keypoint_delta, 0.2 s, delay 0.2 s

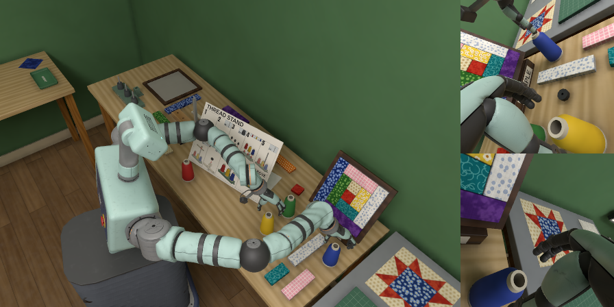R 391 1151 654, 0 100 0, 98 0 -21, 67, tips 12 -1 105, 20 79 106, 5 79 105. L 159 1150 792, 0 100 0, -98 0 20, 67, tips 13 1 105, 20 -79 106, 5 -79 105. Base. Camera 1287, 0 72 69, 100 -1 0

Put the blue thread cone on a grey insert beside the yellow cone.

R501500500504500498495500500t500501500i500500500m500500500 L497533499509499498491499502t500495500i500503500m500505500 B500500500
